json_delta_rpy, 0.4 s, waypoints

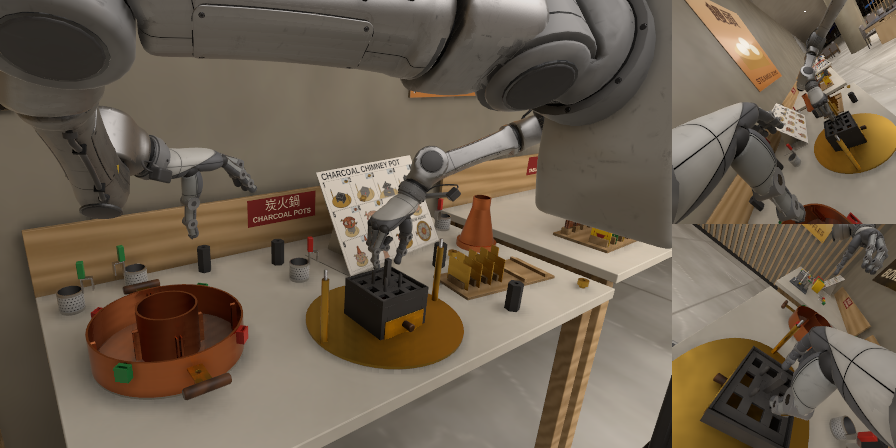R 508 1 150, 0 4 -100, 1 100 4, 28, tips 14 20 134, 16 82 135, 7 47 80, -11 43 71. L 543 361 320, 14 -40 -90, -30 85 -43, 104, tips 8 15 130, 25 -117 132, 7 -118 133, -11 -118 129. Base. Camera -199 653 577, 76 -55 -34, -57 -82 3

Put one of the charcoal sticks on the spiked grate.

{"right": {"position": {"x": -13.8, "y": -33.9, "z": 50.8}, "rotation": {"roll": -0.6, "pitch": -0.1, "yaw": -1.7}, "thumb": {"thumb_x": 0.1, "thumb_y": 0.5, "thumb_z": 0.1}, "index": {"index_x": 0.1, "index_y": 0.0, "index_z": 0.0}, "middle": {"middle_x": 0.0, "middle_y": 0.0, "middle_z": -0.5}, "ring": {"ring_x": 0.0, "ring_y": -0.1, "ring_z": -0.1}}, "left": {"position": {"x": 0.0, "y": 0.1, "z": 0.0}, "thumb": {"thumb_x": -0.3, "thumb_y": 0.0, "thumb_z": -0.1}, "index": {"index_x": -0.1, "index_y": 0.6, "index_z": 0.2}}, "base": {"forward": -0.1, "left": 0.0, "turn_left": 0.0}}
